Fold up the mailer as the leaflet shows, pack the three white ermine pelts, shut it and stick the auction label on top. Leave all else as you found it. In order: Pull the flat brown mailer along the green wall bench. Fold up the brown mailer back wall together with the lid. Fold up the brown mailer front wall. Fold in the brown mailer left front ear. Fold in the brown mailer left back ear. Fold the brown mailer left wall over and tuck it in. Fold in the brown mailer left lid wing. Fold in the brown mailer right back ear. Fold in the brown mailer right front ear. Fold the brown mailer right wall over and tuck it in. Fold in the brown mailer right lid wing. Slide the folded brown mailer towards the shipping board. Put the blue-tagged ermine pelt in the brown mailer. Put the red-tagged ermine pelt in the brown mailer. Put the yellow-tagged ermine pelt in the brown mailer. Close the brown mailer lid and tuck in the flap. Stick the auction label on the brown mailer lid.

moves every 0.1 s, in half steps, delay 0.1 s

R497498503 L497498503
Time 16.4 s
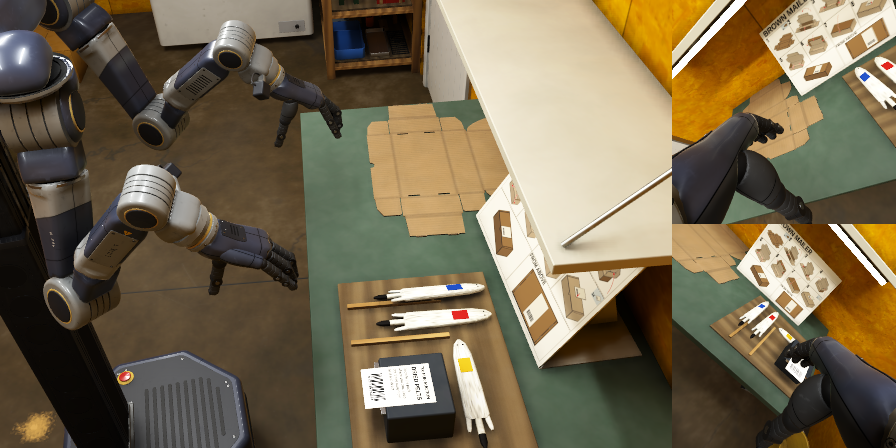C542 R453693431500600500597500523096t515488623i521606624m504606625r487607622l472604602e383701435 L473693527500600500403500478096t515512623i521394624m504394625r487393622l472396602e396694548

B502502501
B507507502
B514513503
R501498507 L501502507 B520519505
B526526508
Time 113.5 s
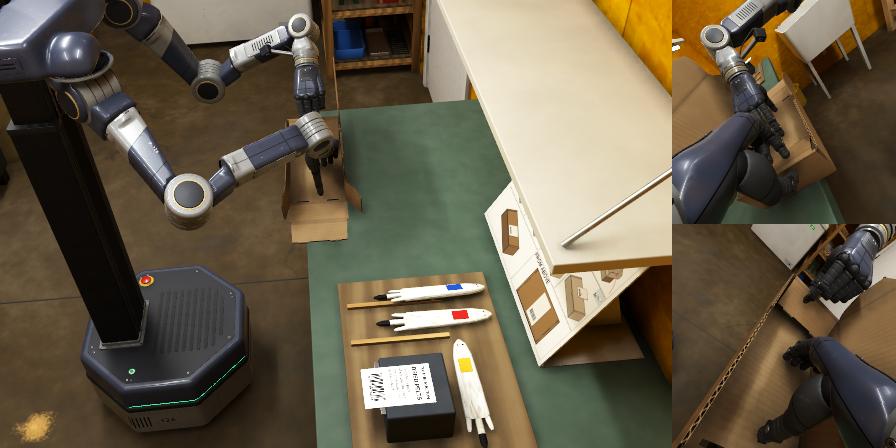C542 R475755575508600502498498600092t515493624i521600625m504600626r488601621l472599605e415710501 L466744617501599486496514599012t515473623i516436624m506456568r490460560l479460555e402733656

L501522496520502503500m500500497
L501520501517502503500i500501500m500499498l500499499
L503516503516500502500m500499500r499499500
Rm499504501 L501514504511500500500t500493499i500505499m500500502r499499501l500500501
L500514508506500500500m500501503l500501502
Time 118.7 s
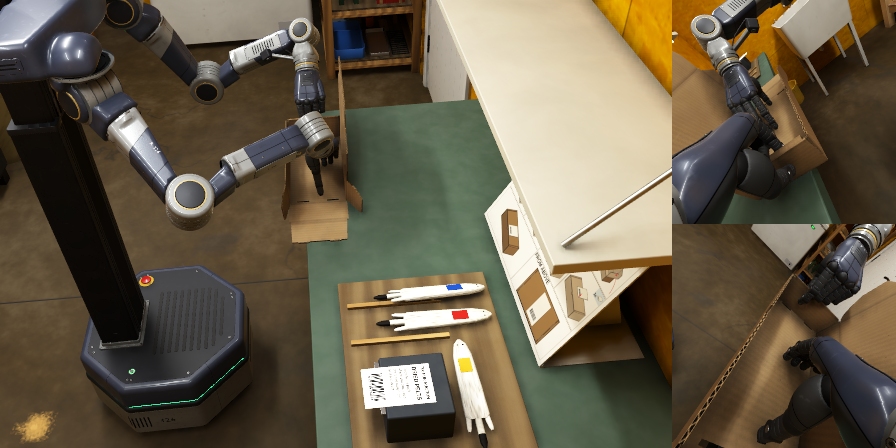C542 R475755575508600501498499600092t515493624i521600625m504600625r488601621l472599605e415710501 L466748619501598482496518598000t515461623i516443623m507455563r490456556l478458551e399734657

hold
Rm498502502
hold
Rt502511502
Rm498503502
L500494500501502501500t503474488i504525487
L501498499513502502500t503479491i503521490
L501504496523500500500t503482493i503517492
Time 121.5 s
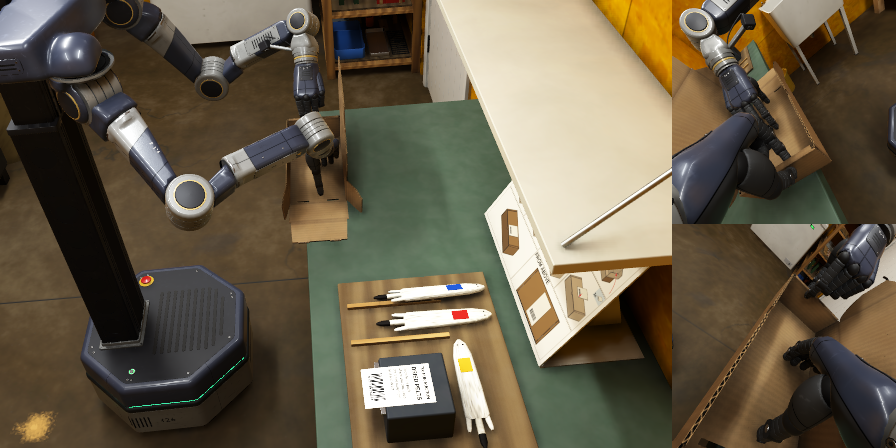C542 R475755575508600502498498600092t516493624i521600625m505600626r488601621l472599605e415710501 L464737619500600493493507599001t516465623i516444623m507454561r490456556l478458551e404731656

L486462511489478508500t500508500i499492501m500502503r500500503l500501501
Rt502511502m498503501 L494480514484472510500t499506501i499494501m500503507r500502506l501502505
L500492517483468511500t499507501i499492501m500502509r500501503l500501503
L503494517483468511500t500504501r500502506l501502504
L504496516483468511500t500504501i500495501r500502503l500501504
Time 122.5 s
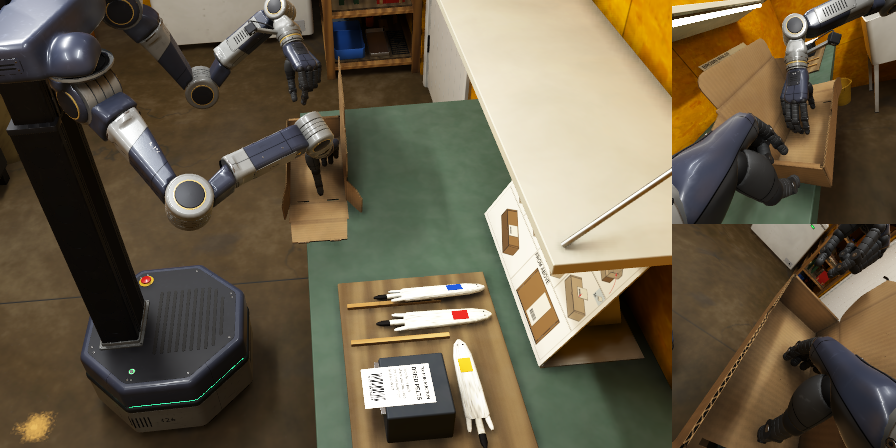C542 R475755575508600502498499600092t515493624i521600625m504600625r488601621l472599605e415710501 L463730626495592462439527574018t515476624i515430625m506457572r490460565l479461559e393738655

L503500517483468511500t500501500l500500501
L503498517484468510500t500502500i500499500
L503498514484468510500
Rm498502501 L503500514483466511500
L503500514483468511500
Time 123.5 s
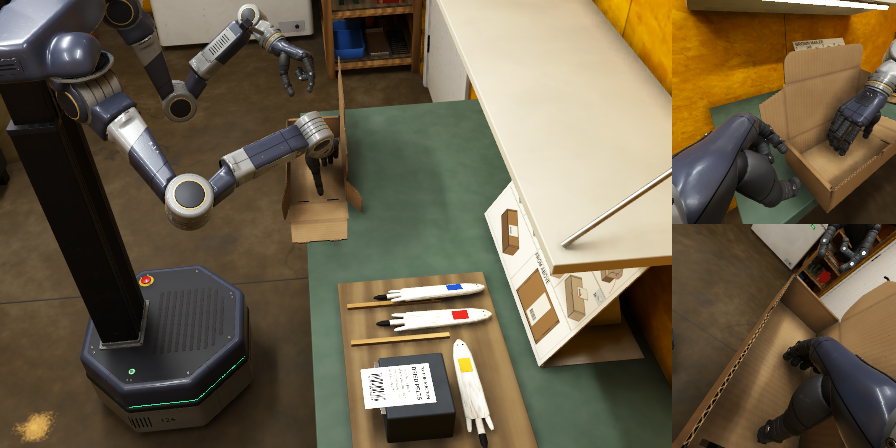C542 R475755575508600501498499600092t515493624i521600625m504600625r488601621l472599605e415710501 L463728634513575435404526510022t515479624i515428625m506457574r490460566l479461560e376745651

L503500514483468511500
Rt503511502m499503502 L501500513484468510500t500501500i500499500
L501498513484468510500
L503498514484468510500
L503500509487478507500
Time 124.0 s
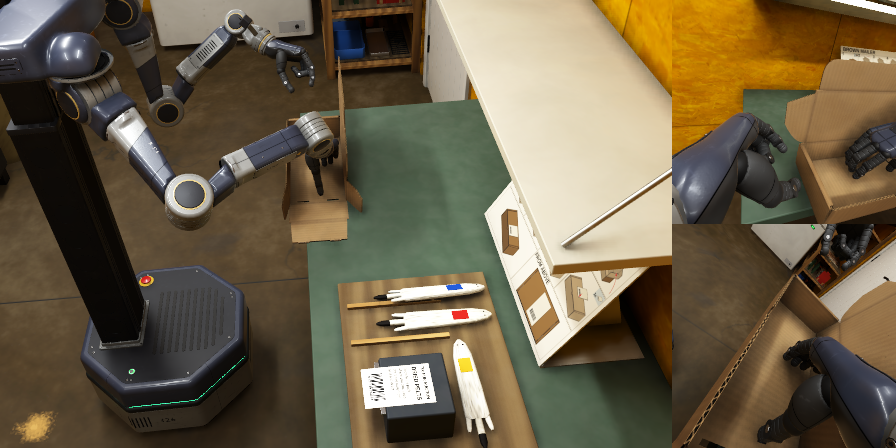C542 R475755575508600502498499600092t515493624i521600625m504600625r488601621l472599605e415710501 L464727637526567430403517480023t515480624i515426625m506457574r490460566l479461560e368746649

Rm500503501 L503502503
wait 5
L503502500
hold
hold
L504500504494486506500t501501500i500499500
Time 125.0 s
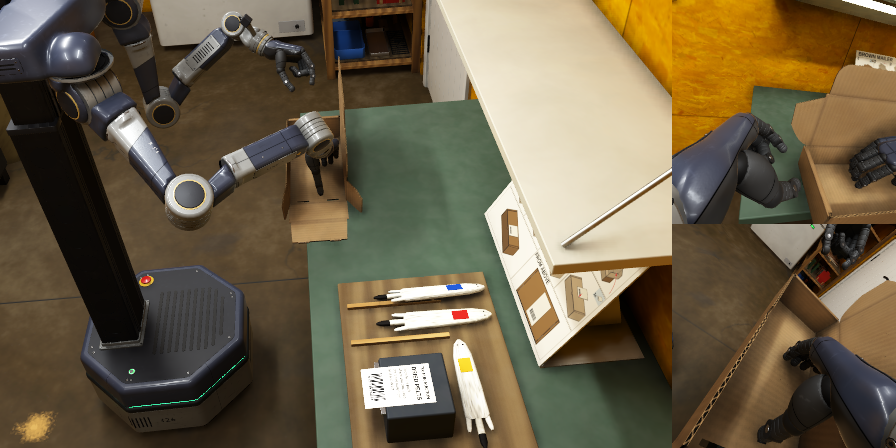C542 R475755575508600501498499600092t515493624i521600625m504600625r488601621l472599605e415710501 L464727637528565429404516476023t515480624i515426625m506457574r490460566l479461560e367746648

L506500509487472510500
Rm499503502 L507500510483468511500
L513500507481468510500t500501500i500499500
L535498496487474507500
L562500484491482506500
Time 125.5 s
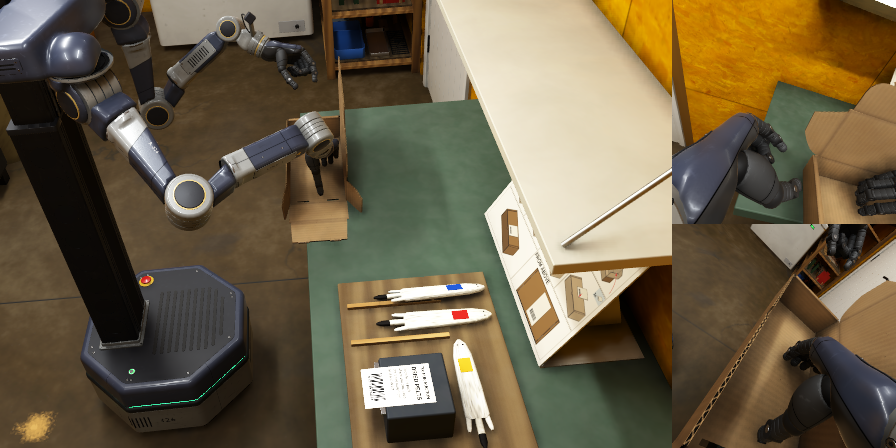C542 R475755575508600502498498600092t515493624i521600625m504600625r488601621l472599605e415710501 L468726638542558430413503450025t515481624i515425625m506457574r490460566l479461560e364747648

Rm499503501 L588502479496490504500
L595502478
L563502467
L519502459
L489500466500498500500
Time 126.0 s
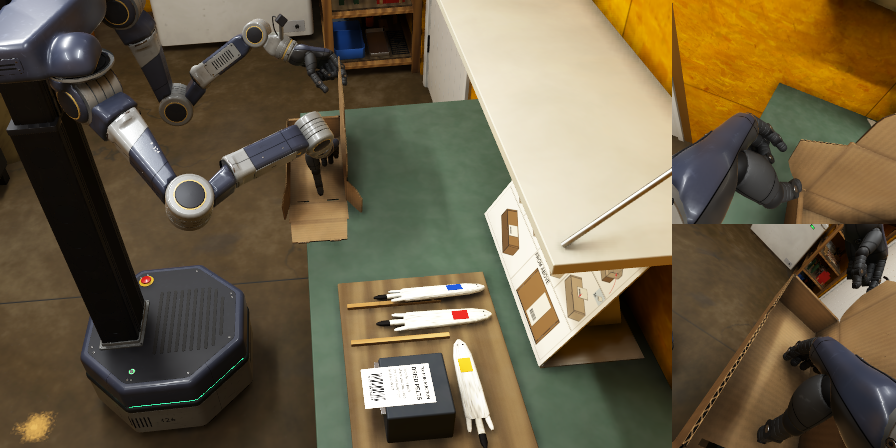C542 R475755575508600502498499600092t515493624i521600625m504600625r488601621l472599605e415710501 L485726630544558431415500447025t515481624i515425625m506457574r490460566l479461560e378744647

L475500480500494500500
L468502490500492500500
L468502490500490500500
L469502488500488500500i500502500
L471502481500486500500
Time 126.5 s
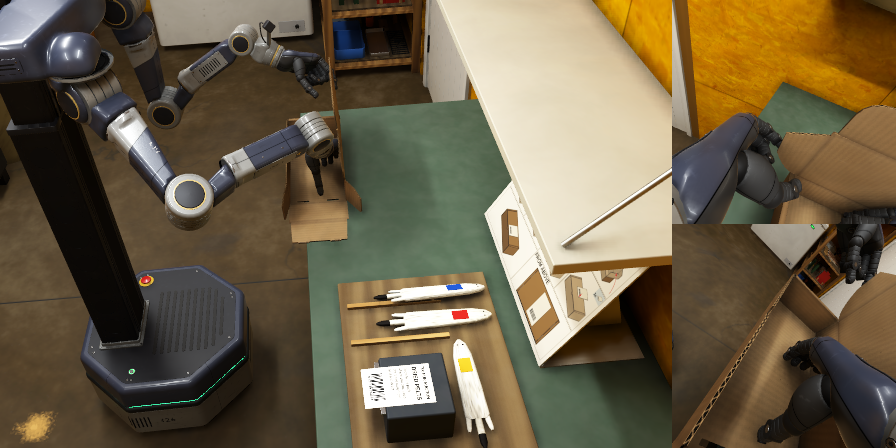C542 R475755575508600502498499600092t515493624i521600625m504600625r488601621l472599605e415710501 L477726626550558435420500440027t515481624i515421626m506457574r490460566l479461560e369746646

Rt503511502 L472502477500488500500i500505500
L476502473500490500500
L481502469499492501500i501507499
L484502466i501508499
L491502464
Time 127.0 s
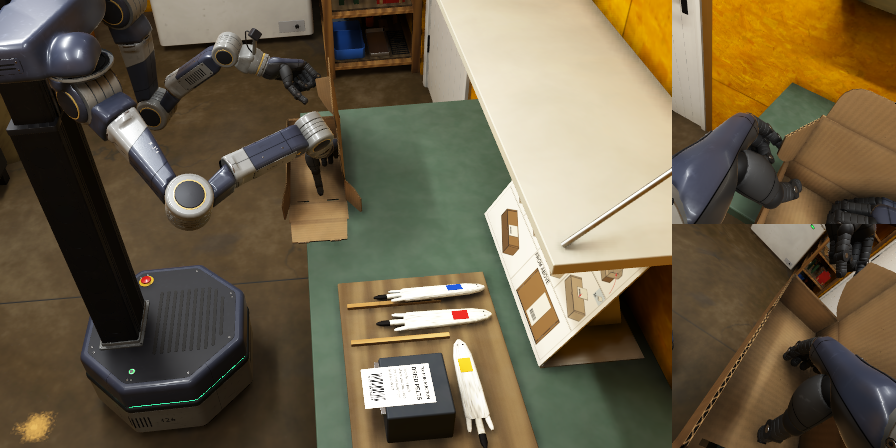C542 R475755575508600502498499600092t515493624i521600625m504600625r488601621l472599605e415710501 L470726619555557440426500432026t515481624i514423625m506457574r490460566l479461560e363747647

L498500463i501507499
L503500463
L508502465
L513502468i501505500
L520502469
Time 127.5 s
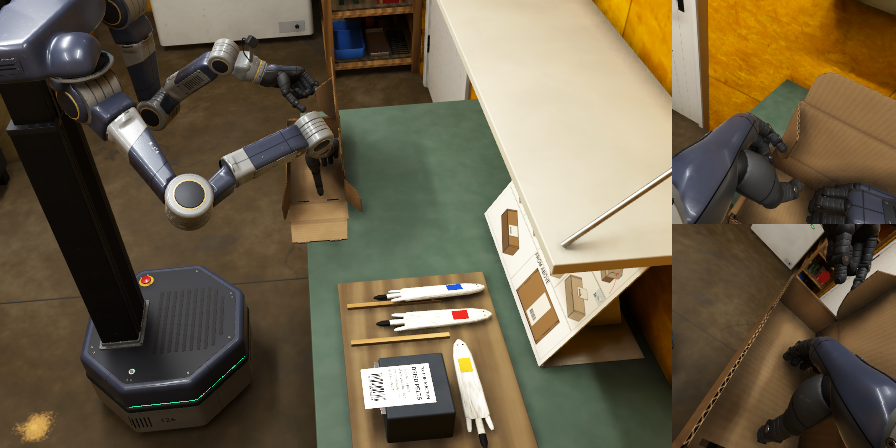C542 R475755575508600502498499600092t515493624i521600625m504600625r488601621l472599605e415710501 L471726610555557440426500433024t515481624i515427625m506457574r490460566l479461560e366746646

L527502474
L529504478i501502500
L533502482i501500500
L533502488
Rt504511502 L523502495i500498500
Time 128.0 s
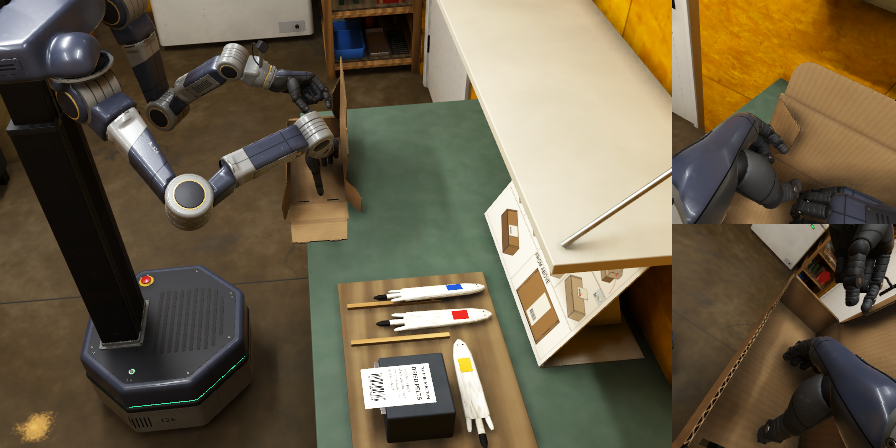C542 R475755575508600501498499600092t515493624i521600625m504600625r488601621l472599605e415710501 L479726604555557439426500433023t515481624i516429625m506457574r490460566l479461560e374745643

Li500497501
Li499496501
Li499496501
Li499496500
Li499496500
Li499496500
L504504504
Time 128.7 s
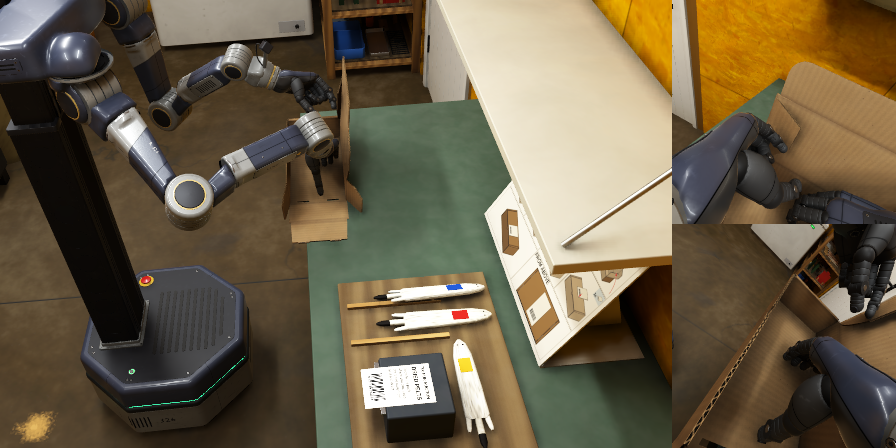C542 R475755575508600501498499600092t515493624i521600625m504600625r488601621l472599605e415710501 L479726604555557439426500433025t515481624i515426625m506457574r490460566l479461560e374745643

hold
Li500497500
hold
Li500497500
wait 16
Rm500503501
hold
hold
hold
Li500498501
hold
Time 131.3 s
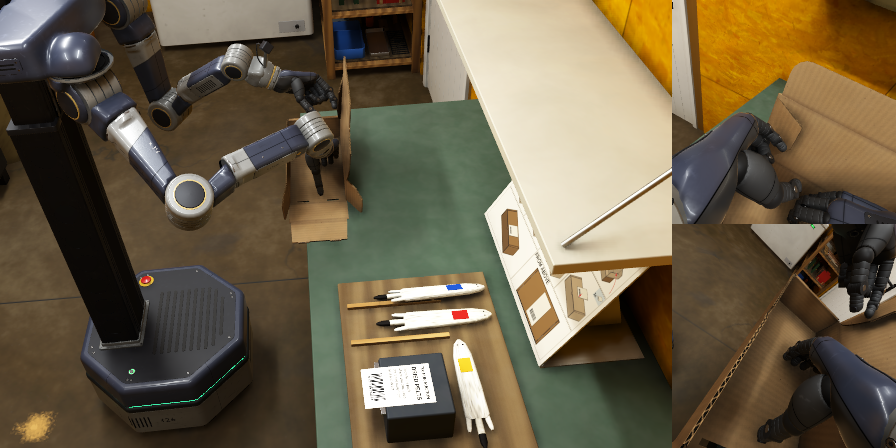C542 R475755575508600501498499600092t515493624i521600625m504600625r488601621l472599605e415710501 L479726604555557439426500433025t515481624i515424626m506457574r490460566l479461560e374745643

L491502506
Rm499503502 L473502515i499499500
L463502525
L465502536500500500500
L477502545
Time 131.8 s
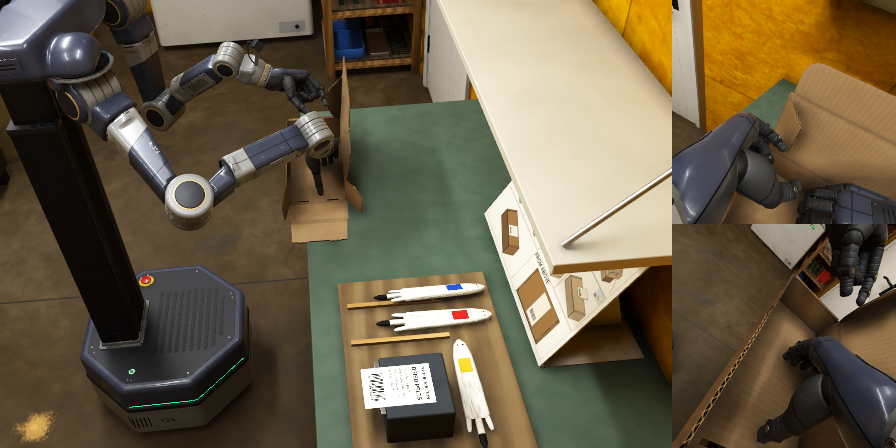C542 R475755575508600502498499600092t515493624i521600625m504600625r488601621l472599605e415710501 L472726609555557439426500433026t515481624i514423626m506457574r490460566l479461560e367746645

L488502551i501501500
L496502562
Rm499503501 L503502581
L501502588503504503500t500501500
L497502578507514510500
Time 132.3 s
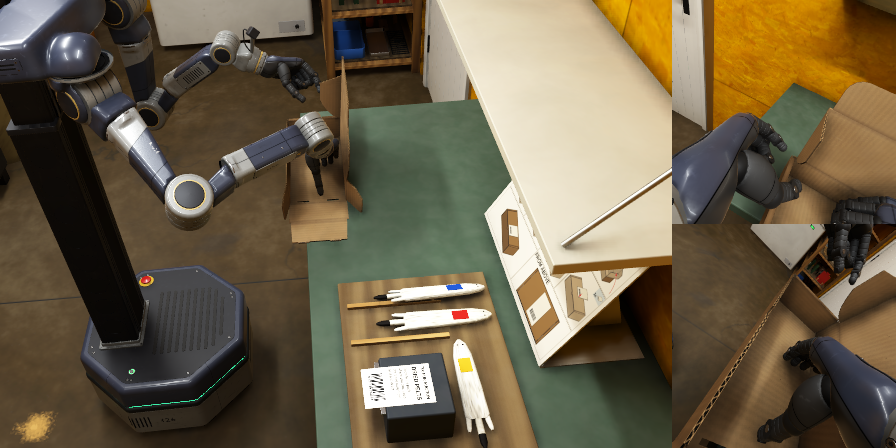C542 R475755575508600502498499600092t515493624i521600625m504600625r488601621l472599605e415710501 L470726628554558439425500434026t515481624i515424626m506457574r490460566l479461560e362747647

L493500559511522514500t500502500i500499499
L492500541512526516500t500502500
L492502530514528517500t500503500i500498500
Rm499502501 L492502527514528517500t500502500
L492502527514526517500t500502500i500498500
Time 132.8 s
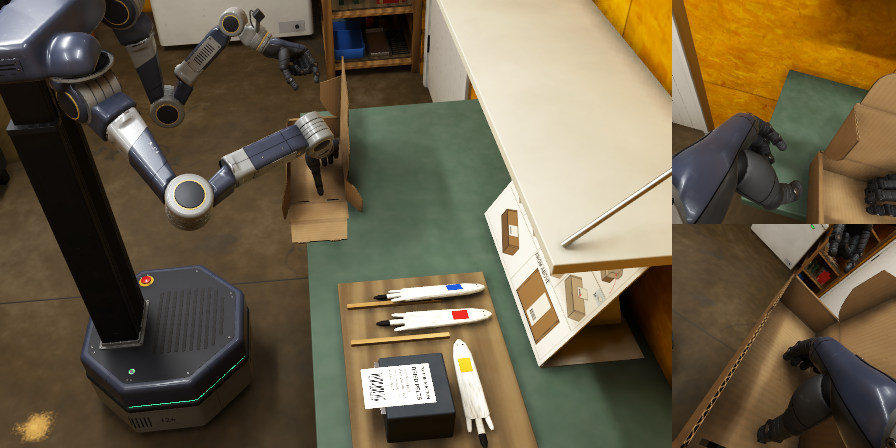C542 R475755575508600502498499600092t515493624i521600625m504600625r488601621l472599605e415710501 L466726639530572437412495453030t515484624i515422626m506457574r490460566l479461560e375745648

L493502524514526517500
L493502524514528517500t500502500i500498500
L493502524514528517500
L495500518511522514500
L498502510
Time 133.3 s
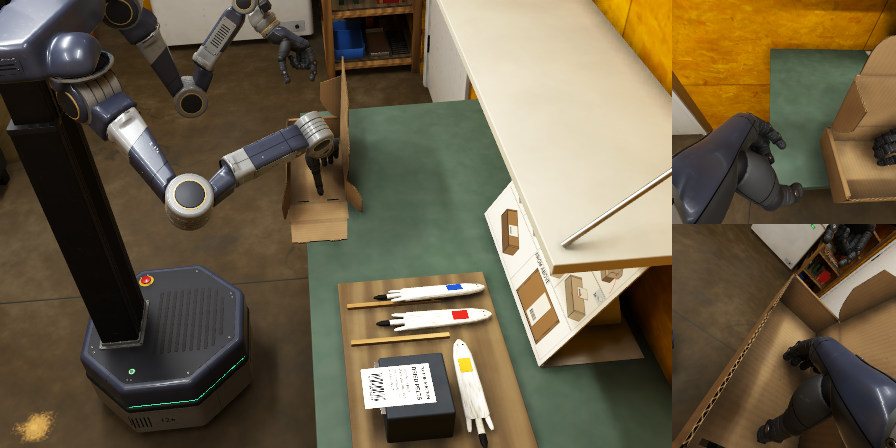C542 R475755575508600501498499600092t515493624i521600625m504600625r488601621l472599605e415710501 L462727646503582442404486474033t515486624i515420626m506457574r490460566l479461560e389740652

hold
hold
Rm498502501 L503500500
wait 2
L501500499
Rm499502502
hold
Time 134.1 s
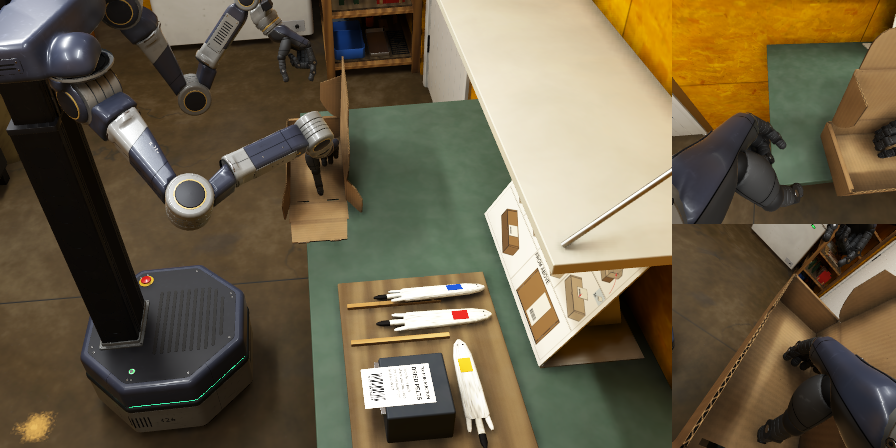C542 R475755575508600501498499600092t515493624i521600625m504600625r488601621l472599605e416710501 L462727646502582443404485475033t515486624i515420626m506457574r490460566l479461560e389740652

hold
Lt500501500i500498500m500500501
Lt500507501i501492501m500499512r500501505l501500501
Lt500515501i503483501m499489532r499499525l501503513
Lt500522499i505482500m498460547r498473550l499491537
Lt500519498i505484498m498441538r497443549l493459546
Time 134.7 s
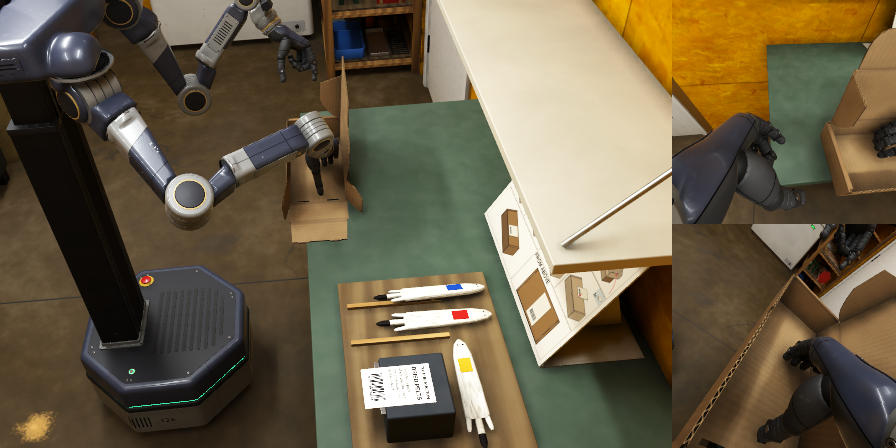C542 R475755575508600501498499600092t515493624i521600625m504600625r488601621l472599605e415710501 L462727646502582443404485475071t515504625i519401626m505435617r489450606l479461587e389740652

L503500500i503491498m499448518r499441529l491438530
Lm500476502r499458506l494448507
Li500498499m500490499r500484498l499473495
Lr500492498l501489495
Lr500496499l500493496
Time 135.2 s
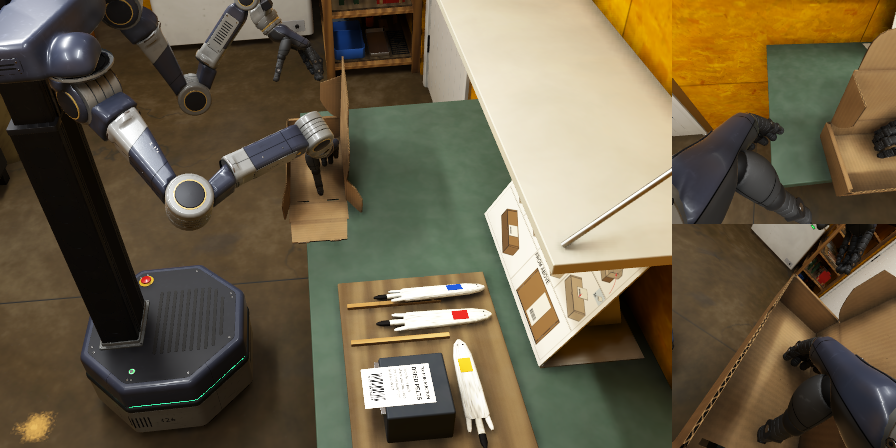C542 R475755575508600501498499600092t515493624i521600625m504600625r488601621l472599605e415710501 L462727646502582443404485475096t515512623i521395624m504394625r487396622l472400604e389740652

Lm500499500
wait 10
Rm499503502
hold
hold
hold
hold
R497524500497502503500t501508502i500496501m500500501r500497500l500499501 L486504483506514494500t500499501i500501501m500502500r500502500l500498499
R497512497497504503500t500517502i499490502m500497500r500494500l500497502 L471504464510528490500t500497501i500503501m500504500r500504500l500499500
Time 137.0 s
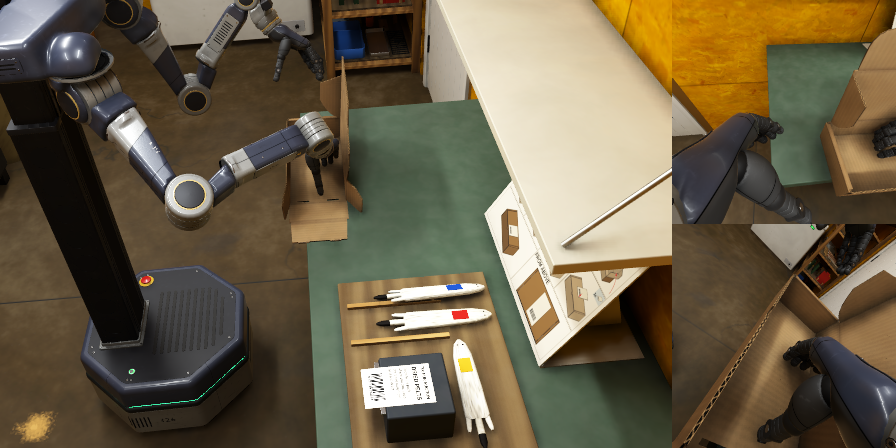C542 R475755575508600501498499600091t515494624i521600625m504601626r488600621l472599605e415710501 L461727644501583444403487479096t515512623i521394624m504394625r487393621l472398604e388741652

R494500497497506503500t501530502i499484502m500492500 L464502457511532489500
R494488497499508501500t502541499i499480501m500488500l500497501 L461500457513532487500t500496501i500504501m500504500r500503500l500502501
R493478498500506500500t502536497i500482500m500490500r500497500l500499501 L460502458514532489500t500495501i500504501m500501500
R493472496501506499500t502523494i500487499m500491500r500494500l500497501e497486489 L464502457513532490500t500497500i500503500m500503500r500503500l499500500
R493470496501506499500t499476500i501508499m500497500r500493500l500497501 L471502456511532489500t500493502i500504501l500502501
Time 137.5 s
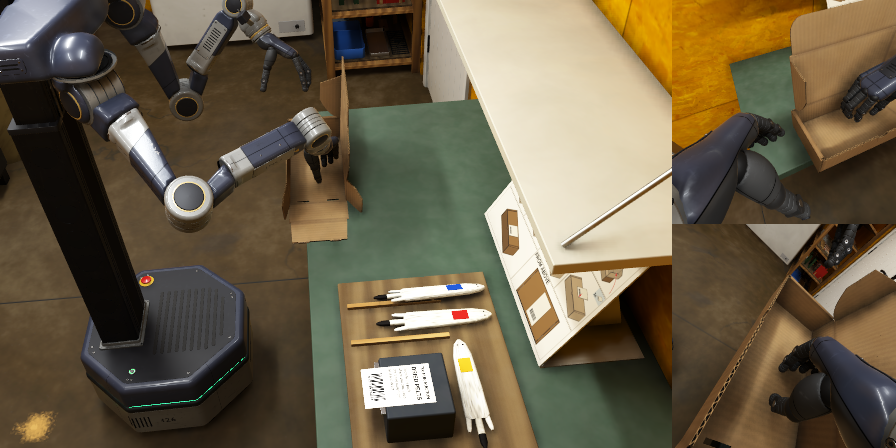C542 R474751574507600500503499600030t516536623i520575626m504588626r488593621l473593608e414709499 L451728633495589455400498508091t515505625i521401626m504399625r487398621l472399604e382743651

R496478499500504500500t499468501i501513499m500501500r500497500l500498501 L481502463509526492500t500499500i500499500m500501500l500501500
R499490499 L490502481504512496500t500501500i500499500m500501500l500502501
Ll500501501
Ri500502500 Ll500500501
R499498501 L497498500500500500500
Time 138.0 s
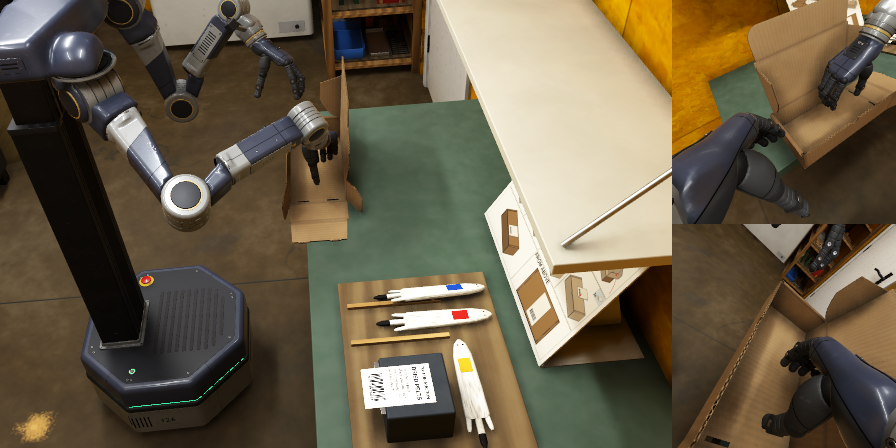C542 R474748573507600500505499600069t515505624i521588625m504589626r488589621l473591609e414707498 L449728628494591460402502520089t515505625i521401626m504401625r487400621l472400605e380743650

R499496501 L496500496501504499500
R499490501500502500500t500503500r500497500l500498501 L495502486503510497500t500499500i500501500r500502500l500501500
R497482500500504500500t500509500i500497500m500498500 L495502469507520493500t500493501i500504501m500503500l500499500
R494476497501506499500t500505500i500496500m500495500r500495500l500496500 L497502453510528490500t500497500i500503500r500503500l499500500
R493472496501506499500i500496500l500496500 L499504445511530489500t500493501i500504501l500499500
